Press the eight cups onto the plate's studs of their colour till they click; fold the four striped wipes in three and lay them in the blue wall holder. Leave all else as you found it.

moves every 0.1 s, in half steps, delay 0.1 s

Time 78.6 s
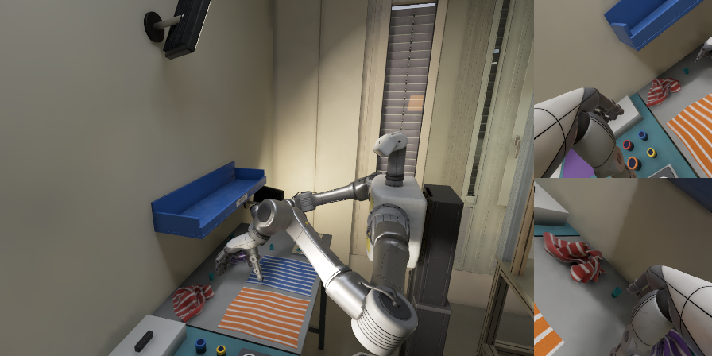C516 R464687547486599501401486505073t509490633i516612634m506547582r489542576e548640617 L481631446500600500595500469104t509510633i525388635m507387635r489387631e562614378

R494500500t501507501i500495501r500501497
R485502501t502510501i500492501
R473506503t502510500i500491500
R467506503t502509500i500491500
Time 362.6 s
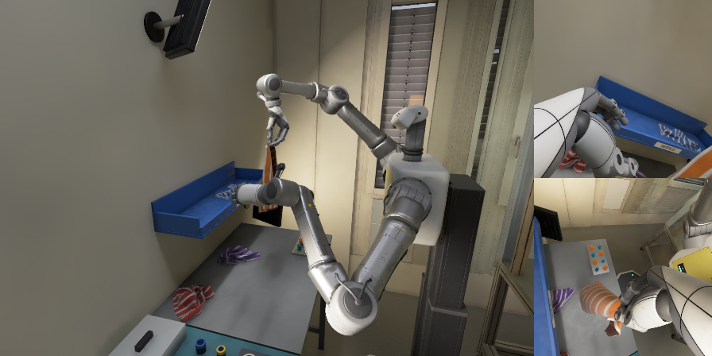C516 R502551559457588482582547533000t519554632i525568635m507558637r489557632e576510596 L485589500503546589600503495053t513484634i525415636m507414635r489413631e551623397

Rt501515493
Rt501515493
Rt501515493
Rt501515493
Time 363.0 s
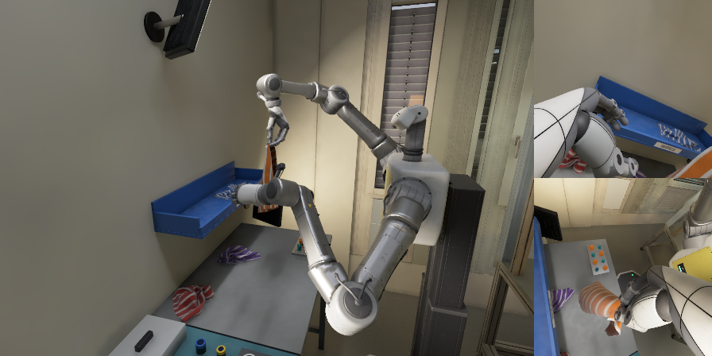C516 R502551559457588482582547533000t519554632i525568635m507558637r489557632e576510596 L485589500503546589600503495053t513484634i525415636m507414635r489413631e551623397

Rt501515493
Rt501515493
Rt501515493
Rt501515493
Rt501515493 L506498504t501497500i500502500m500502500r500502500
R502500506t501515493 L509500516502498499500t501494500i500505500m500505500r500505500
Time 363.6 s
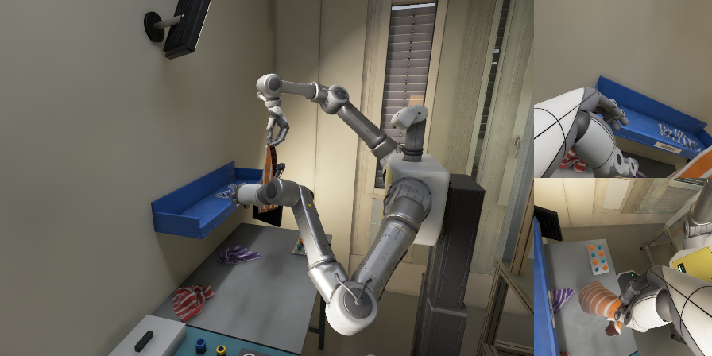C516 R502551559457588482582547533000t519554632i525568635m507558637r489557632e576510596 L485589500503546589600503495053t513484634i525415636m507414635r489413631e551623397

R501502510t501515493 L516502530502496499500t501494500i500506500m500505500
R499506517t501515493 L522502547504494499500t501495500i500506500m500505500r500505500
R499508522t501515493 L528504558504494501500t501496500i500504500m500505500r500505500
R499508522t501515493 L530506564506494500500t500496499i500503499m500502499
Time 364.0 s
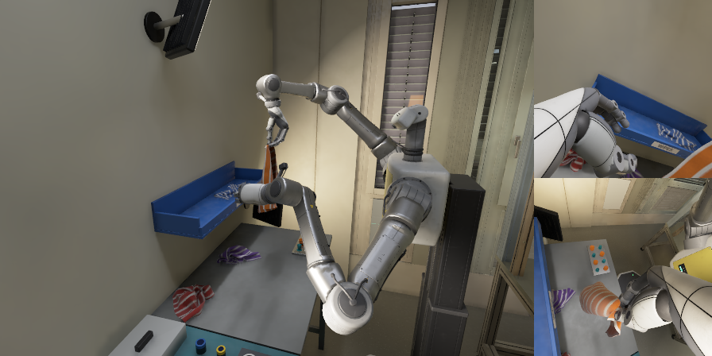C516 R501552560457588482582547533000t519554632i525568635m507558637r489557632e576510597 L487589505500544590600503498041t514478634i525421636m507420635r489419631e548626401

R501508521t501515493 L530506564506494498500t501489498i499507499m500503499r500503500
R500508519t501515493 L531504561506494498500t500499500i500501500m500501500r500501500
R498506520t501515493 L531506561504492501500t500495499i500503499m500502500
R498506520t501515493 L531506561506492500500t499505501i500497501m500500501
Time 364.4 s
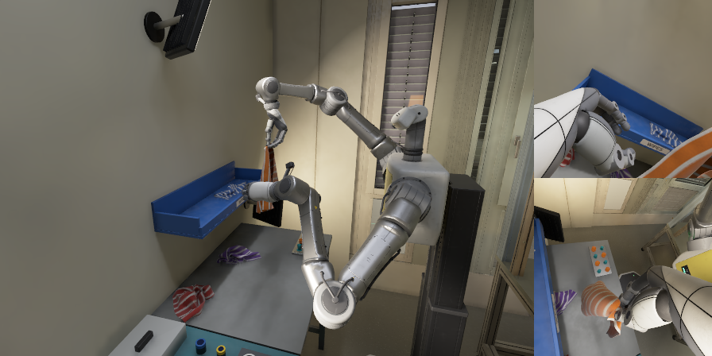C516 R500554564457588482582547533000t519554632i525568635m507558637r489557632e576511599 L492591518497541591600502503029t515470633i524427635m507424635r489423631e543633413

R498508520t501515493 L529506562506494498500
R498508520t501515493 L529506562506494498500i500497501
R499508522500502500500t501515493 L529506562504494501500
R501508521t501515493 L530506564504494501500
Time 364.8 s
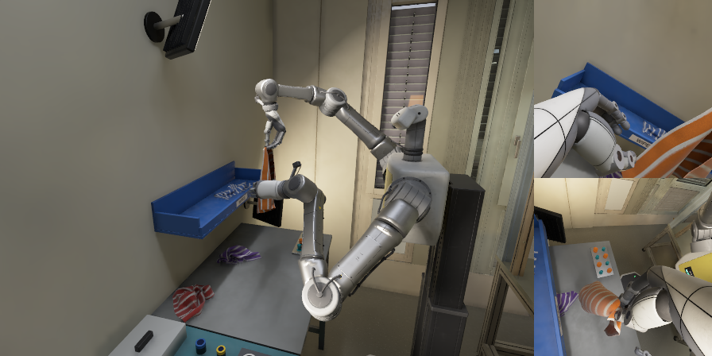C516 R499556568457588482582547533000t519554632i525568635m507558637r489557632e576512601 L498592530492537592600501509035t514475634i525424636m507423636r489423631e539640427

R500506519t501515493 L529504562506494498500e489520573
R498506520t501515493 L528508560506492498500e494520571
R498508520t501515493 L525510557506490498500e499522574
R498508520t501515493 L523512556508488497500e506526576
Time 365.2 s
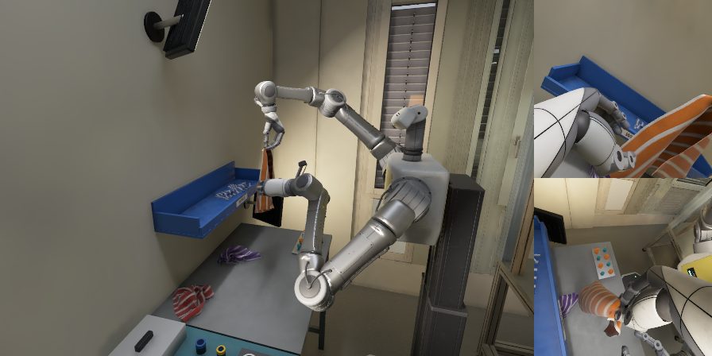C516 R498558572457588482582547533000t519554632i525568635m507558637r489557632e575513603 L503594543487534593599500514035t514475634i525423636m507423636r489423631e537644442

R498508520t501515493 L522514554508488497500e511526572
R498508520t501515493 L521516552507486496500e515524571
R500508519t501515493 L521516550507486496500e516522568
R499506517t501515493 L520516546507486496500e518520561
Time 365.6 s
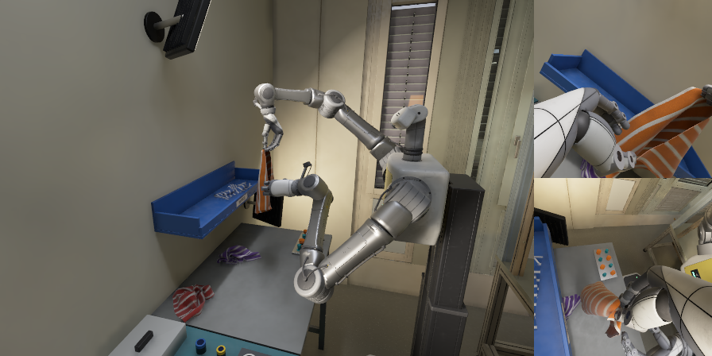C516 R496560576457588482582547533000t519554632i525568635m507558637r489557632e575514605 L506597554479529593597497523035t514475634i525423636m507423636r489423631e539650458

R500504513t501515493 L517514539508488497500e517516551
R501502508t501515493 L511508528506492498500
R502502506t501515493 L508506518504496499500
Rt501515493 L507502508502498499500
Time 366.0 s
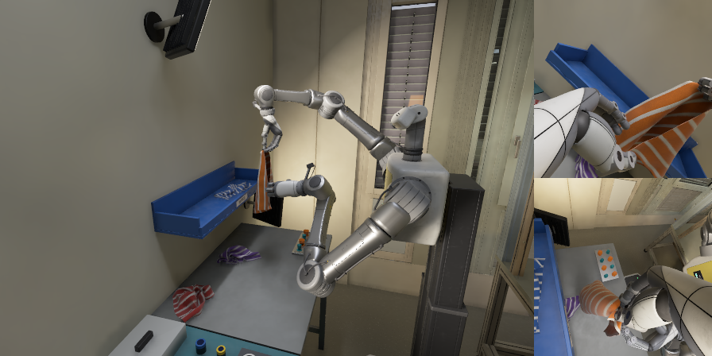C516 R496561579457588482582547533000t519554632i525568635m507558637r489557632e575515606 L509600562472525592595494531035t514475634i525423636m507423636r489423631e542653469

Rt501515493
Rt501515493
Rt501515493
Rt501515493
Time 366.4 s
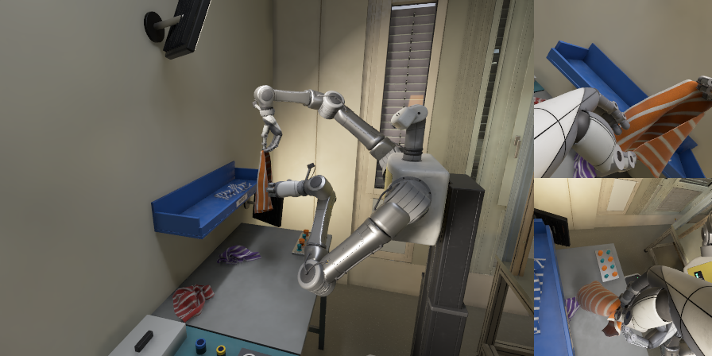C516 R496561580457588482582547533000t519554632i525568635m507558637r489557632e575516607 L509600564471525592595493532035t514475634i525423636m507423636r489423631e543654471

Rt501515493
R501498497t501515493 L499500498
R501498496t501515493
Rt501515493
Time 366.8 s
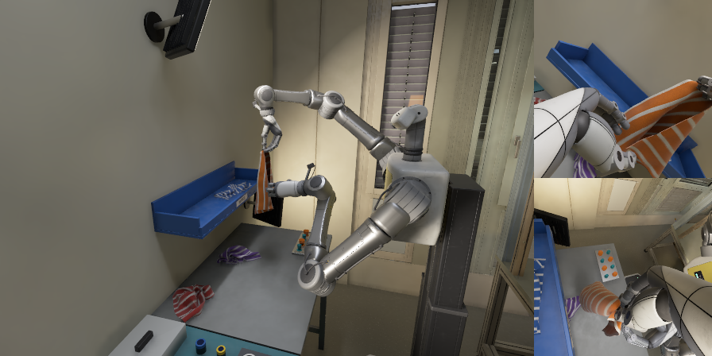C516 R495561580457588482582547533000t519554632i525568635m507558637r489557632e575516606 L509600564471525592595493532035t514475634i525423636m507423636r489423631e543654470

Rt501515493
Rt501515493
Rt501515493 L504498499
Rt501515493
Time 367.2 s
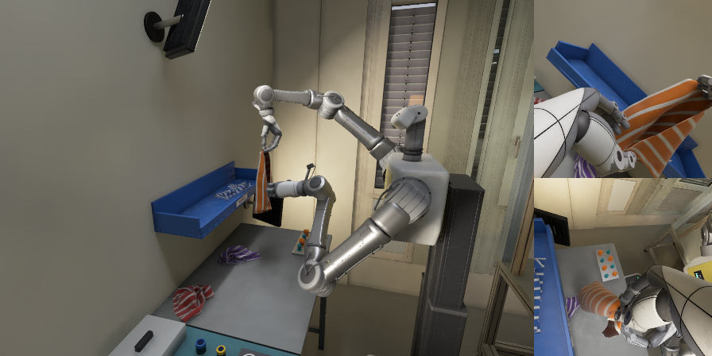C516 R495561579457588482582547533000t519554632i525568635m507558637r489557632e575516606 L509600563471525592595493532035t514475634i525423636m507423636r489423631e543654470

Rt501515493
Rt501515493
Rt501515493 L502498499
Rt501515493
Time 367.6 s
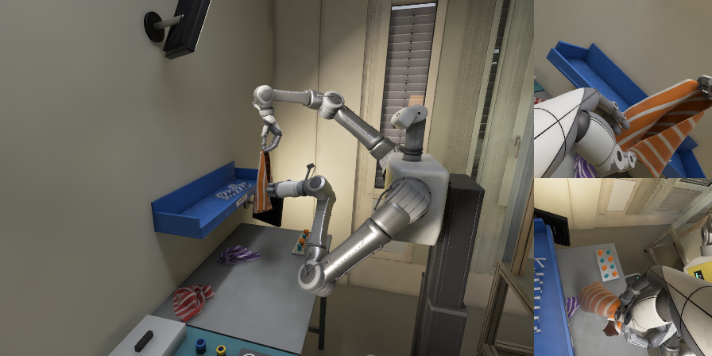C516 R495561579457588482582547533000t519554632i525568635m507558637r489557632e575516606 L509600563471525592595493532035t514475634i525423636m507423636r489423631e543654470

Rt501515493
Rt501515493
Rt501515493
Rt501515493
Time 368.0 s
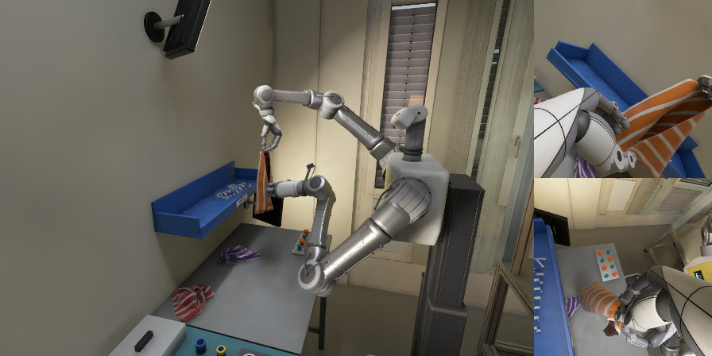C516 R495561579457588482582547533000t519554632i525568635m507558637r489557632e575516606 L509600563471525592595493532035t514475634i525423636m507423636r489423631e543654470

Rt501515493
Rt501515493
Rt501515493
Rt501515493
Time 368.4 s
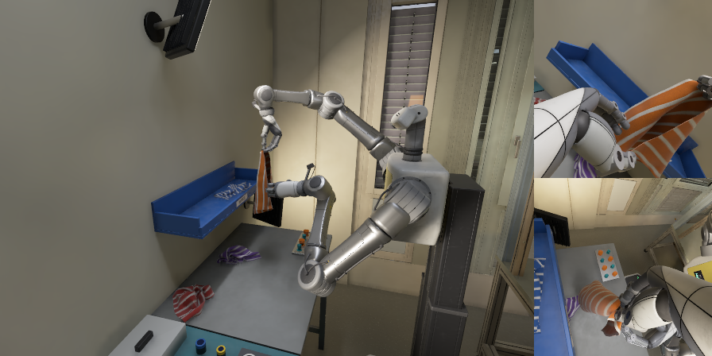C516 R495561579457588482582547533000t519554632i525568635m507558637r489557632e575516606 L509600563471525592595493532035t514475634i525423636m507423636r489423631e543654470

Rt501515493
Rt501515493
Rt501515493
Rt501515493
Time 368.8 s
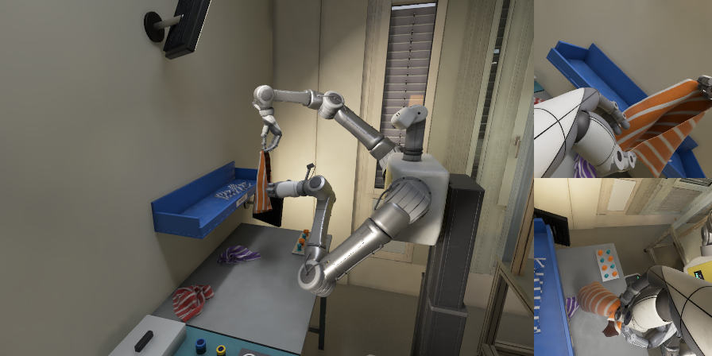C516 R495561579457588482582547533000t519554632i525568635m507558637r489557632e575516606 L509600563471525592595493532035t514475634i525423636m507423636r489423631e543654470

Rt501515493
Rt501515493
Rt501515493
Rt501515493
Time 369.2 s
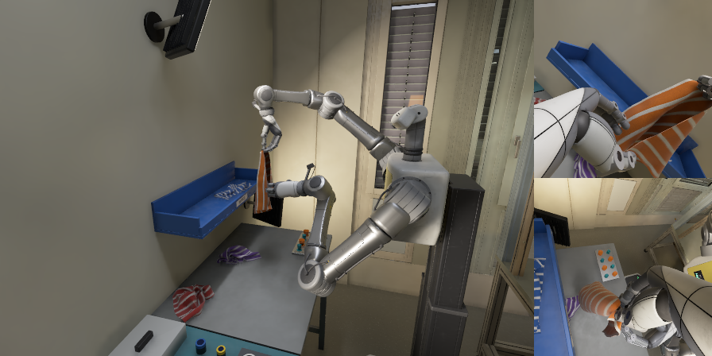C516 R495561579457588482582547533000t519554632i525568635m507558637r489557632e575516606 L509600563471525592595493532035t514475634i525423636m507423636r489423631e543654470

Rt501515493
Rt501515493
Rt501515493
Rt501515493
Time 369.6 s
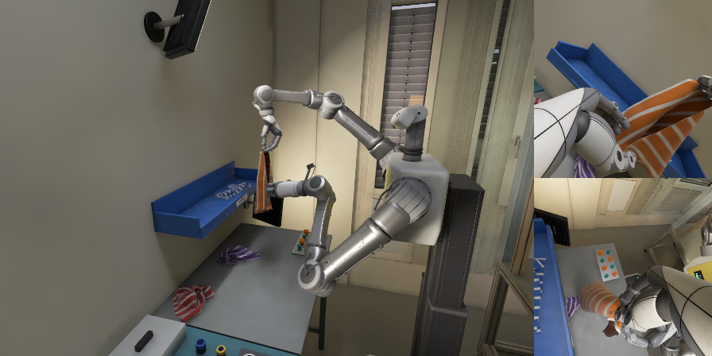C516 R495561579457588482582547533000t519554632i525568635m507558637r489557632e575516606 L509600563471525592595493532035t514475634i525423636m507423636r489423631e543654470

Rt501515493
Rt501515493 L502498499
Rt501515493 L497500505
Rt501515493 L494504513
Rt501515493 L489506523
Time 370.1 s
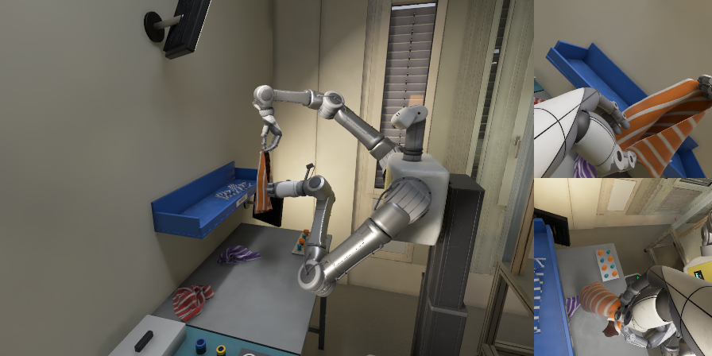C516 R495561579457588482582547533000t519554632i525568635m507558637r489557632e575516606 L508601564471525592595493532035t514475634i525423636m507423636r489423631e543654470

Rt501515493 L484506528
Rt501515493 L485506532
Rt501515493 L488508534e495492516
Rt501515493 L491506530e494492515
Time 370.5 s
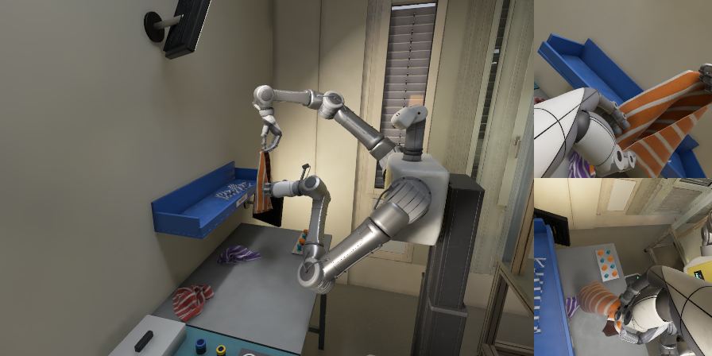C516 R495561579457588482582547533000t519554632i525568635m507558637r489557632e575516606 L505602570471525592595493532035t514475634i525423636m507423636r489423631e543653473

Rt501515493 L494504525e496494514
Rt501515493 L496504518e500496513
Rt501515493 L498502513e499496509
Rt501515493
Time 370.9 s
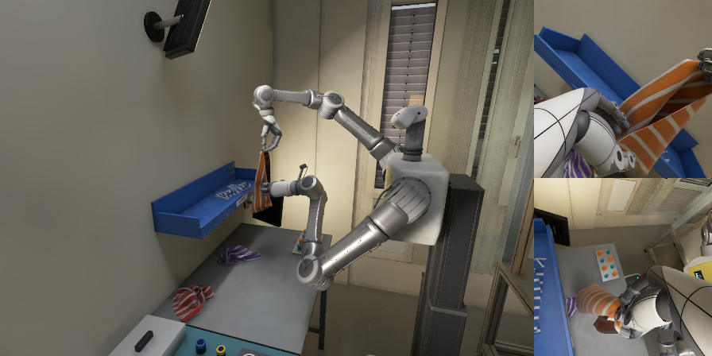C516 R495561579457588482582547533000t519554632i525568635m507558637r489557632e575516606 L503604576471525592595493532035t514475634i525423636m507423636r489423631e542652476

Rt501515493 L503498501
Rt501515493
Rt501515493
Rt501515493
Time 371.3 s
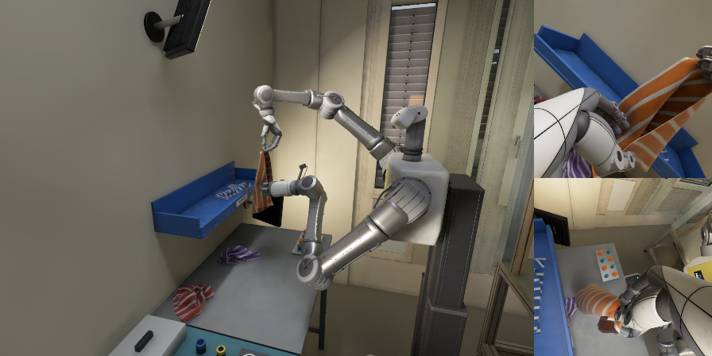C516 R495561579457588482582547533000t519554632i525568635m507558637r489557632e575516606 L503604576471525592595493532035t514475634i525423636m507423636r489423631e542652477

Rt501515493
Rt501515493
Rt501515493
Rt501515493
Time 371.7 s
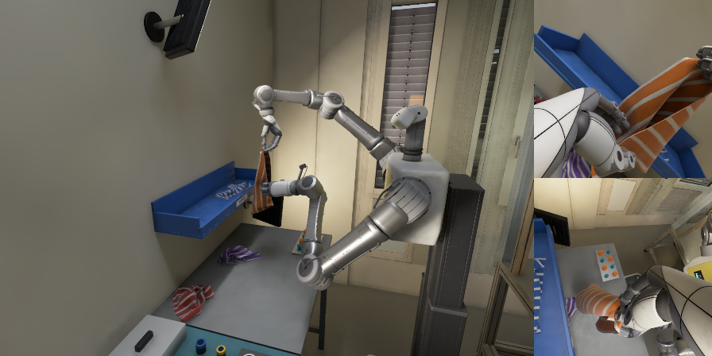C516 R495561579457588482582547533000t519554632i525568635m507558637r489557632e575516606 L503604576471525592595493532035t514475634i525423636m507423636r489423631e542652477

Rt501515493
Rt501515493
Rt501515493
Rt501515493
